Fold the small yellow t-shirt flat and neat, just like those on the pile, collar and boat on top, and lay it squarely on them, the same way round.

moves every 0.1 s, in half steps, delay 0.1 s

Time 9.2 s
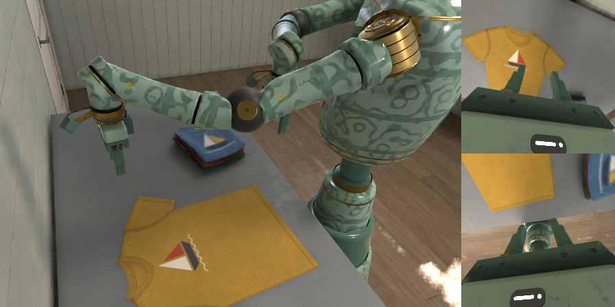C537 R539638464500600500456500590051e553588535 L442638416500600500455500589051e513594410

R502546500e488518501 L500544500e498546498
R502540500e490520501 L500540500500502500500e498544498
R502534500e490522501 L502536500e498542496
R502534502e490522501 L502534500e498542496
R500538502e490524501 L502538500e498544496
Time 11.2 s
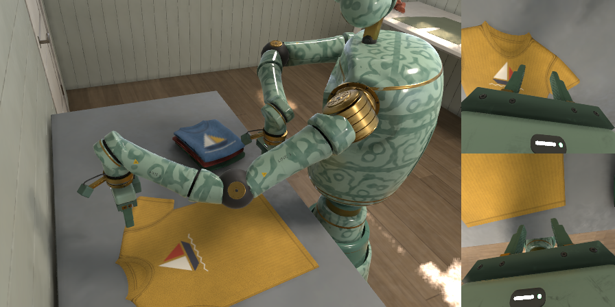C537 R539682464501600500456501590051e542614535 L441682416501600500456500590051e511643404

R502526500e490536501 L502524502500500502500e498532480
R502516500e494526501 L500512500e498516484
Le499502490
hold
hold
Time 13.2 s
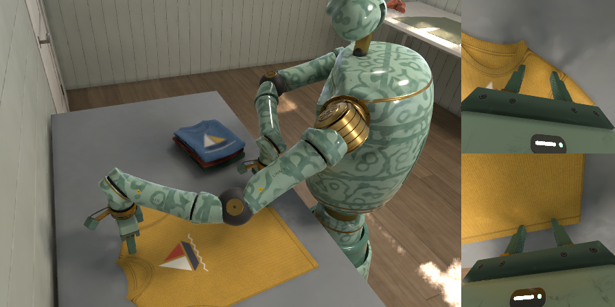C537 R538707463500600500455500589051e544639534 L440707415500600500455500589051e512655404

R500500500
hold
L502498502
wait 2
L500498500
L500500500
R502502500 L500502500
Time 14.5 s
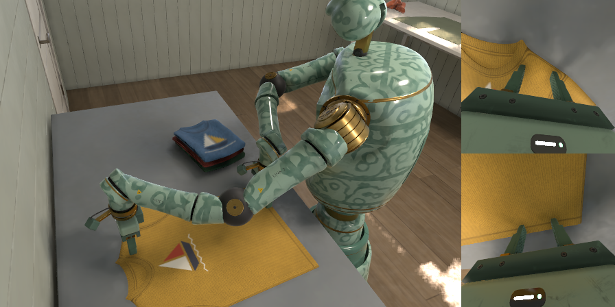C537 R537708463500600500455500589051e544640534 L440709415500600500455500589051e512655404

R502504500 L502504500
R500504500 L502504500500500500497
R500504500 L502506500
R502504500500500500497 L500506500
R500504500
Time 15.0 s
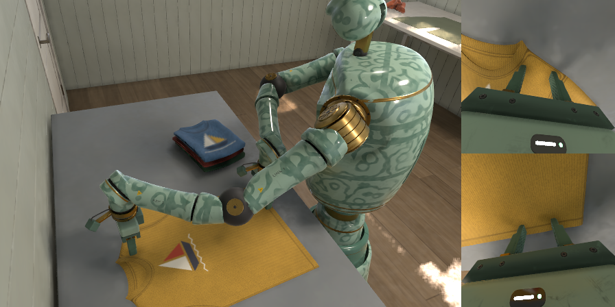C537 R538710463500600500455500589051e544641534 L440709415500600500455500589048e512655404

R500506500
R500506500
L500506500500500500503
R500504500500500500497 L500506500500500500497
R500504500500500500505
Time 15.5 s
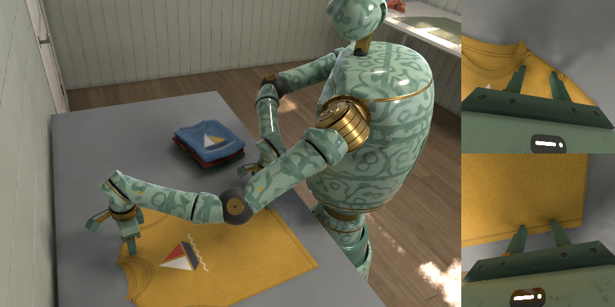C537 R538710463500600500455500589048e544641534 L440709415500600500455500589051e512655404

R500504502500500500490
hold
R500504500500500500509
L502504500
hold
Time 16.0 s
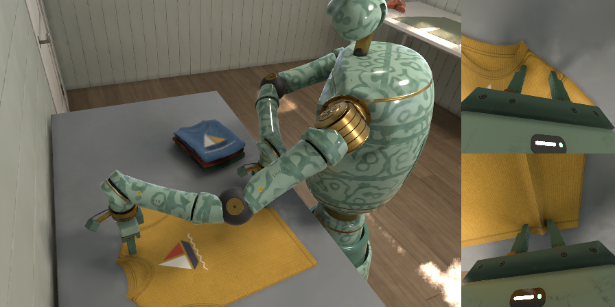C537 R538710463500600500455500589044e544641534 L440709415500600500455500589045e512656404

L502506498
hold
hold
R498506502
hold
R500504502
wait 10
R498506500
hold
R500504502
hold
hold
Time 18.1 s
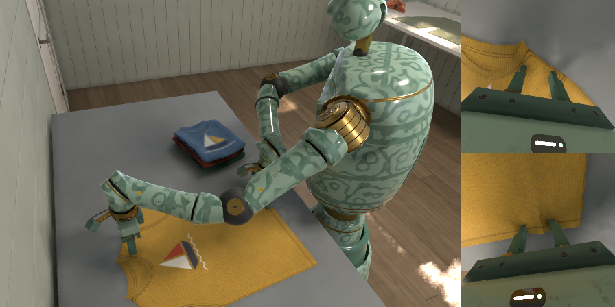C537 R538710463500600500455500589045e544641534 L440709415500600500455500589045e512656404

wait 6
R498506500
hold
hold
R500504502
hold
hold
hold
R498506500
hold
hold
R500504502
hold
L502508500
L502506500
R498506500
hold
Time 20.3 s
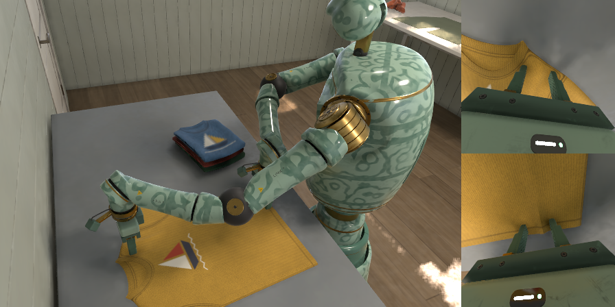C537 R538710463500600500455500589045e544641534 L440709415500600500455500589045e512656404

R500504500500500500495 L502506500500500498493
hold
hold
L502506498500500500500
R500506502500500500495 L500506498500500500497
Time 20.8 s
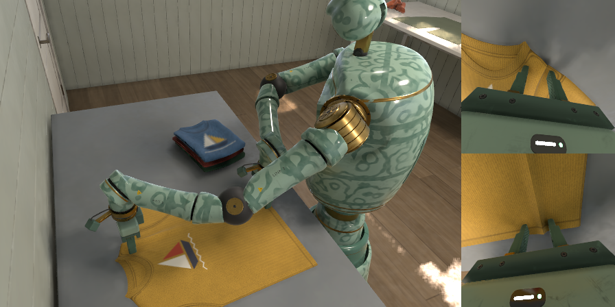C537 R538710463500600500455500589040e544641534 L440709415500600500455500589038e512655404

L500506498500500500495
hold
R500504500 L502506500
R500504500500502500495 L502506500500500500496
hold
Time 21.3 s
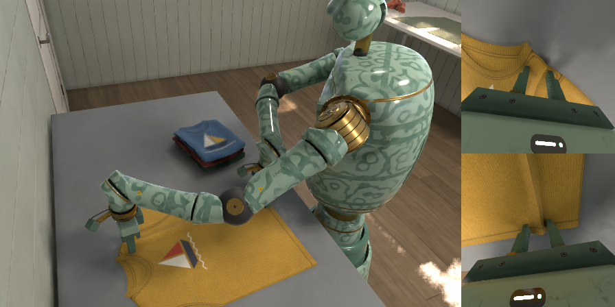C537 R538710463500600500455500589030e544641534 L440709415500600500455500589030e512655404

R500506502500500500495 L502506500500500500495
hold
R500504500500500500497
R500504500502500500490
R500506500502500500497 L500506500500500498493
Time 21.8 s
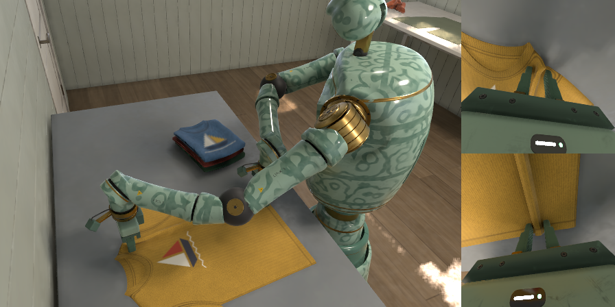C537 R538710463500600500455500589016e544641533 L440709415500600500455500590025e512656404

R500506502500500500500
R498504502500500500495 L500506500500500500497
hold
R500506500 L502506498500500500497
hold
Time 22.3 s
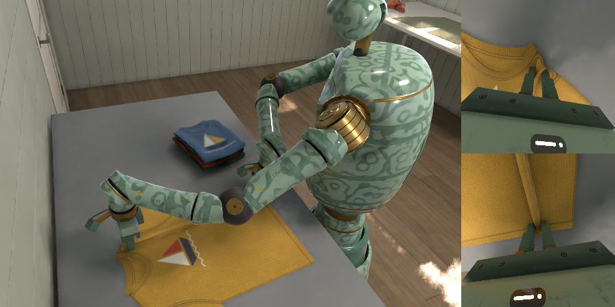C537 R538710463500600500455500589015e544641533 L440709415500600500455500590013e512655404

R500504502500500500495 L502506500500500500497
hold
R500506500500500500496 L500506500500500500496
hold
L500506500500500498495
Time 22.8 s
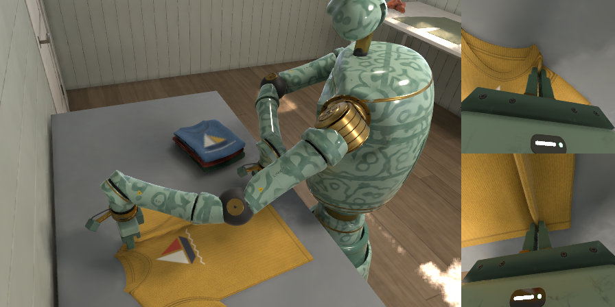C537 R538710463500600500455500589005e544641534 L440709415500600500455500590005e512656404

hold
R500504502 L502506500500500500500
hold
hold
R500506500
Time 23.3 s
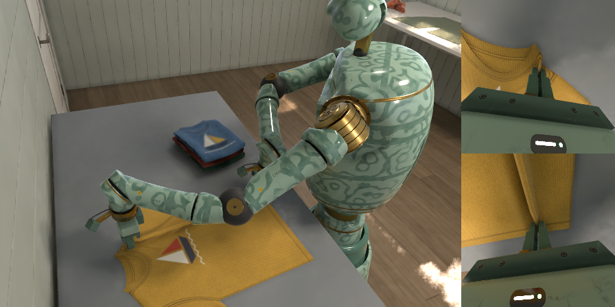C537 R538710463500600500455500589005e544641534 L440709415500600500455500590003e512656404

hold
hold
hold
R500504502
hold
hold
hold
R500506500
hold
hold
hold
R500504502
hold
hold
hold
R500506500
hold
hold
hold
R500504502
hold
hold
hold
R500506500
hold
hold
hold
R500504502
hold
hold
hold
R500506500
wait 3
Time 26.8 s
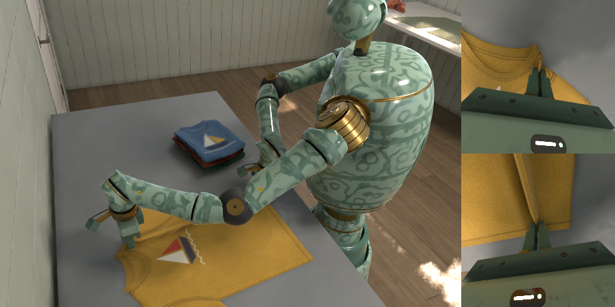C537 R538710463500600500455500589005e544641534 L440709415500600500455500590003e512656404

R500504502
hold
hold
hold
R500506500
hold
hold
R500504500
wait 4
R500506502
hold
hold
R500504500 L500502500
R500494500e504492500 L500492500e500486502
R500478502e508472499 L500474500e502466502
R500460502e508452499 L502456498e504452504
R502446500e508440497 L504444500500500502500e504448504
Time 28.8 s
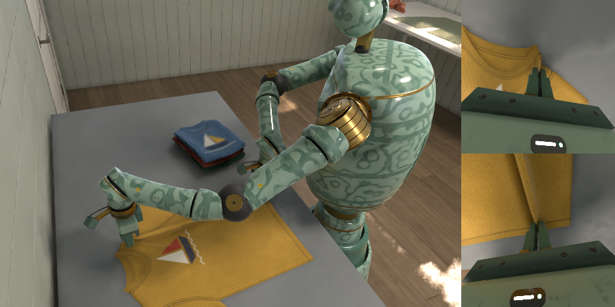C537 R537707463500600500455500589005e545638534 L440706415500600500455500590003e512652404

R502446500e508440497 L502446500e503448506
R500454500e508446497 L500454500e501448510
R500462502e510452497 L500460500e499450512
R502462500e510452497 L500462502e502450514
R502466500e511456495 L502468500e500450516
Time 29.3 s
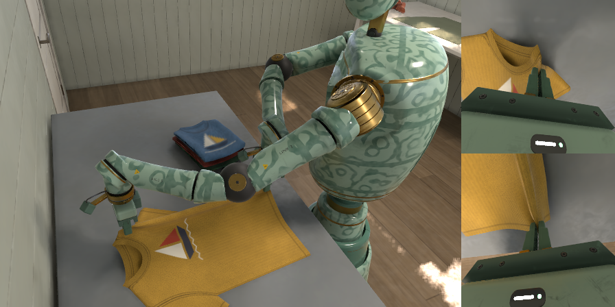C537 R537694463500600500455500589005e547623533 L440693415500600500455500590003e512638406

R502482500e508474497 Le502470514
L500498500500500500500
hold
hold
hold
